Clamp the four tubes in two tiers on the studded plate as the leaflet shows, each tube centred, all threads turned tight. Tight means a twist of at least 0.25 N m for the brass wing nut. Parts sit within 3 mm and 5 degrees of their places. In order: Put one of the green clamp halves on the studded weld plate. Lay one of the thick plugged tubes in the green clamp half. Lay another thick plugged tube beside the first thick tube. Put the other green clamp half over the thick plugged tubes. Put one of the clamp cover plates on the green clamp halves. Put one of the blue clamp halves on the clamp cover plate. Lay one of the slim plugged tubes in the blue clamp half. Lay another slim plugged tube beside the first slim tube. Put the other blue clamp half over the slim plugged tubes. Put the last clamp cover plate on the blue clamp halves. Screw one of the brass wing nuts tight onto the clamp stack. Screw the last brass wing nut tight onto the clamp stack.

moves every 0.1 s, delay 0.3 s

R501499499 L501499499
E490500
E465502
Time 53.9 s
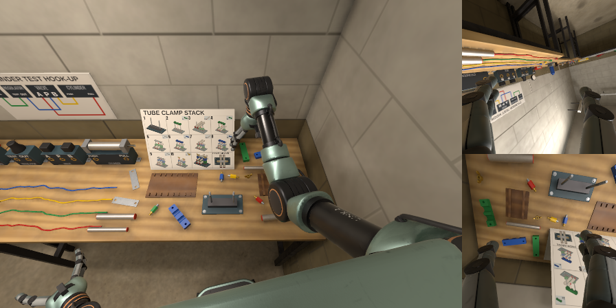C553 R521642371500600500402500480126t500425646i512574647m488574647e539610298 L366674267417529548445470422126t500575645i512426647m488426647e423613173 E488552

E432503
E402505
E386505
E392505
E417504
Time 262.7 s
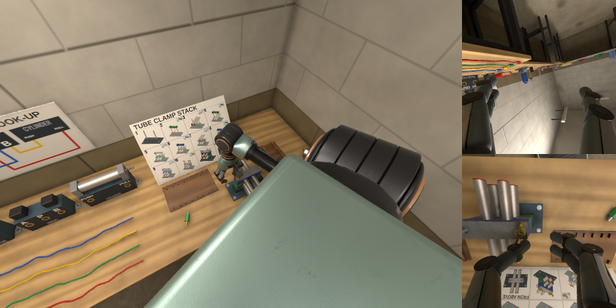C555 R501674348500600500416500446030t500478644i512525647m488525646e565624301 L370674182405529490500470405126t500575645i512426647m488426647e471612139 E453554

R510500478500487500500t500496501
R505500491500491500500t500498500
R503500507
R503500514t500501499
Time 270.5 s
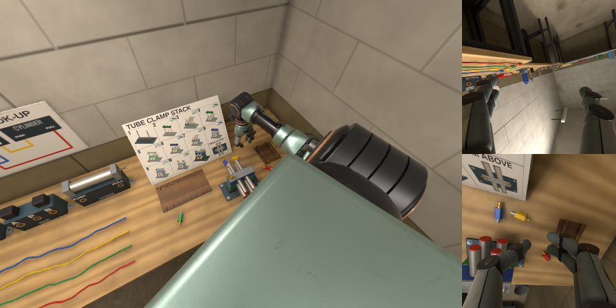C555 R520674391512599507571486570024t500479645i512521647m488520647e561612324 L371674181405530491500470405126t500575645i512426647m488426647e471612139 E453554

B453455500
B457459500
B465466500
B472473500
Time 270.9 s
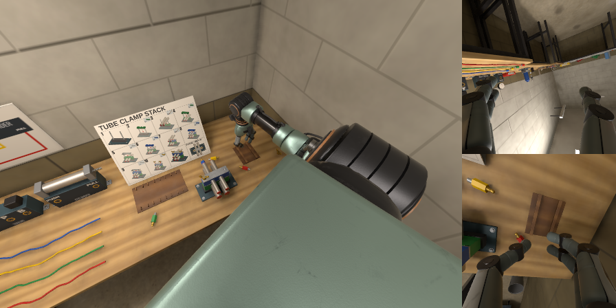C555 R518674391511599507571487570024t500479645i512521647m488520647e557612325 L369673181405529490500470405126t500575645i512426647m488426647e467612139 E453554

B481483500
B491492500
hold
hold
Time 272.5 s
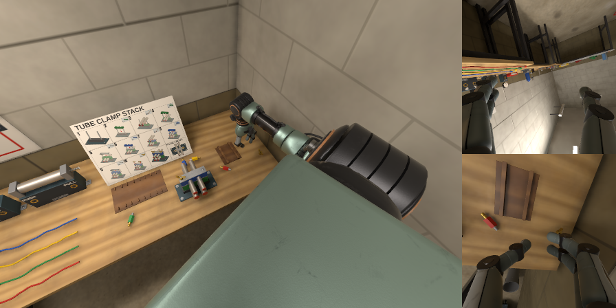C555 R521675392514599508573485567024t500479645i512521647m488520647e561612324 L370674181405529490500470405126t500575645i512426647m488426647e471612139 E453554

R523509504505508496500
R512505501503505498500
R505501500
hold
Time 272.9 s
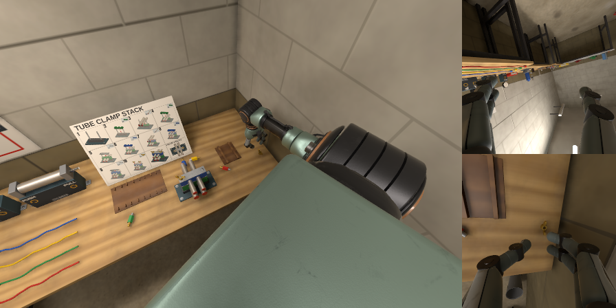C555 R533681394520597513581476554024t500479645i512521647m488520647e566611323 L369673181405529490500470405126t500575645i512426647m488426647e470612139 E453554

hold
R502507501t500498500i500501500m500502500
R504516503500502500500
R505526505500503500500
R506529506500503500500i500501500
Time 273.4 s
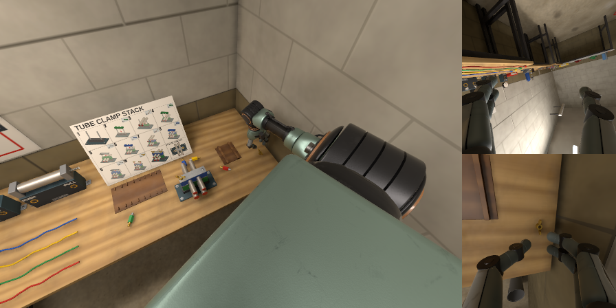C555 R535682395522597514582474551024t500479645i512521647m488520647e568611323 L370673181405529490500470405126t500575645i512426647m488426647e471612139 E453554

R507530505500503500500
R506526504
R505521502
R504514501
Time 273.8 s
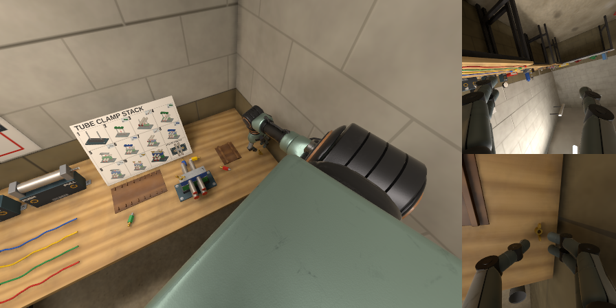C555 R537691397522597513583474549027t500477645i512521647m488522647e562613323 L370673182405529490500470405126t500575645i512426647m488426647e470612139 E453554

R502507500
hold
hold
hold
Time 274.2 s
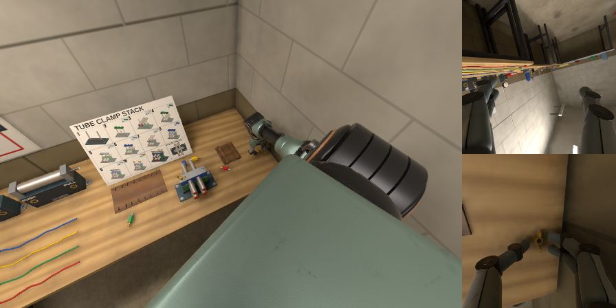C555 R539701398522597512584474548028t500477645i512522647m488522647e557615323 L370673181405529490500470405126t500575645i512426647m488426647e471612139 E453554

hold
hold
R501498500
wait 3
R500500499499500502500t500504500i500495500m500495500
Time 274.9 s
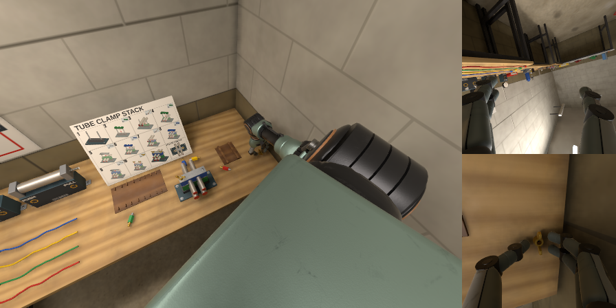C555 R540701398522597513584474547028t500477645i512522647m488522647e556615323 L370673181405529490500470405126t500575645i512426647m488426647e471612139 E453554

R500500499497500505500
R500500499495500508500t500504500i500495500m500495500
R499501498494501510500t500504500i500495500m500495500
R499501498494501510500t500504500
R500501498495500510500t500503499i500497499m500497499
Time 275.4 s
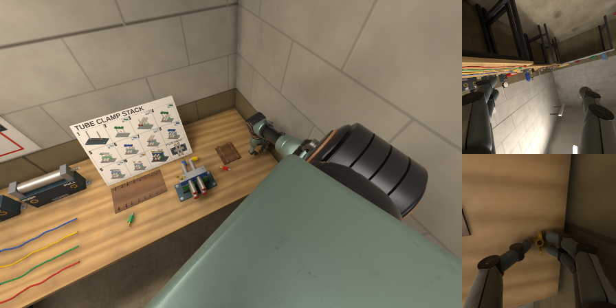C555 R540701398518598510585479548021t500480645i512518647m488518647e557614324 L370674182405529490500470405126t500575645i512426647m488426647e471612139 E453554

R500501498496500508500t500511496i500491497m500491497
R500500499497500506500t500502499i500498499m500498499
Rt500508498i500493498m500493498
Rt500508497i500493498m500493498
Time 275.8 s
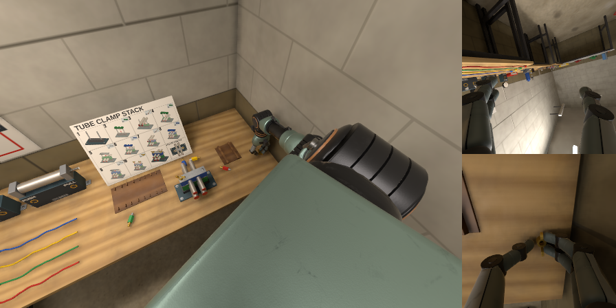C555 R539702398505600502587495549013t500484645i512514646m488514646e558611327 L370673181405529490500470405126t500575645i512426647m488426647e470612139 E453554

Rt500508497i500494498m500494498
Rt500506498
Rt500504499i500497499m500497499
Rt500502500i500498500m500498500
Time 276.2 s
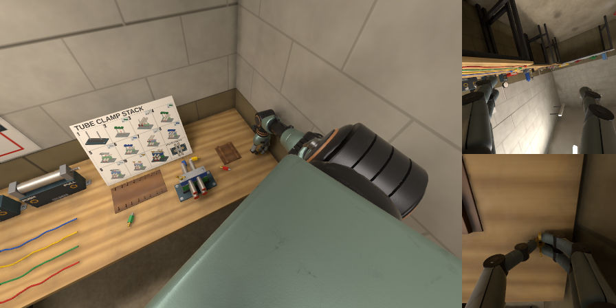C555 R539702398501600500587499549005t500488644i512511645m488510645e558610328 L370673181405529490500470405126t500575645i512426647m488426647e471612139 E453554

R500500498t500501500i500499500m500499500
R500501497t500499500i500499500m500500501
Ri500499500
Ri500501500
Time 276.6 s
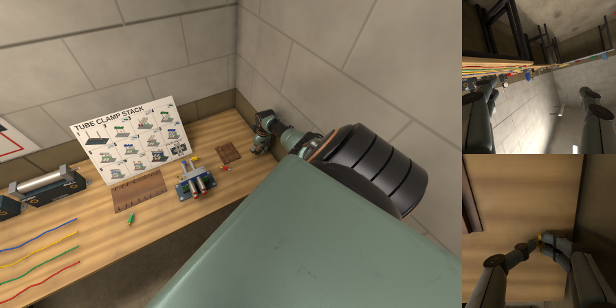C555 R539702398501600500587499549006t500488644i512511646m488511646e558610328 L370673181405529490500470405126t500575645i512426647m488426647e470612139 E453554

Rt500499500m500500499
hold
Rt500503499i500498499m500499499
Rt500506499i500495499m500496499
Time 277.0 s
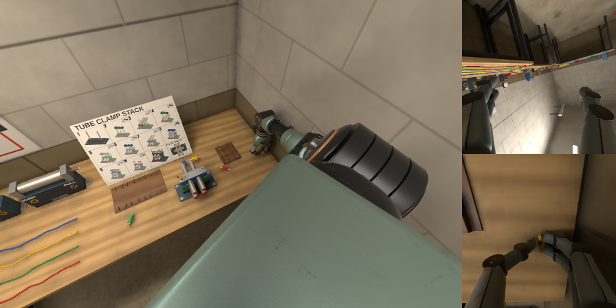C555 R538703397501600500587499549008t500486644i512512646m488511647e558611328 L370674182405529490500470405126t500575645i512426647m488426647e470612139 E453554

Rt500508497i500494498m500494498
Ri500494498m500494498
R500494500t500508497i500493498m500493498
R500485500
R495476497502498501500
